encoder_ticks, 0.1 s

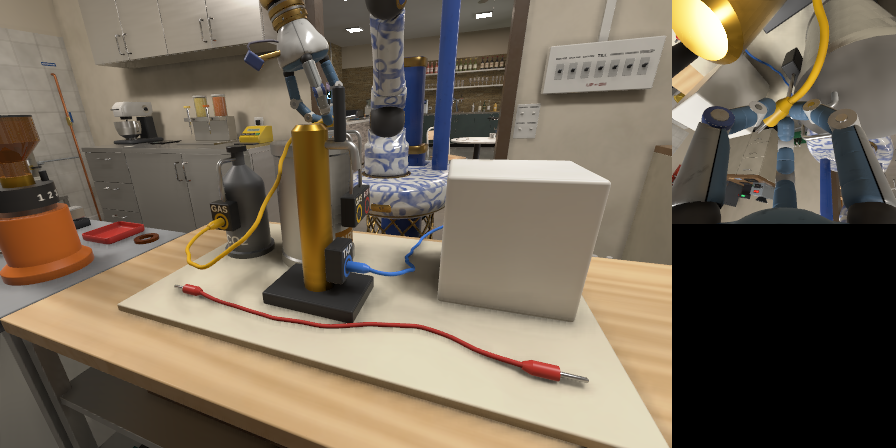R joints -22 32 -43 73 34 96 129, 531 32 1103, -15 28 -95, -85 -53 -3, 12, tips 0 -18 147, 11 8 145, -8 7 145. Torso joints 519. Base. Camera 1050 301 1114, -84 -42 -34, -43 90 -4
1794,2413,1559,2883,2437,3141,3513,12,0,-18,147,11,8,145,-8,7,145,519,0,0,2048

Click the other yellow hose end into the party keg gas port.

1717,2391,1580,2904,2383,3120,3483,1,1,9,130,0,-12,134,-6,-11,138,519,0,0,2048
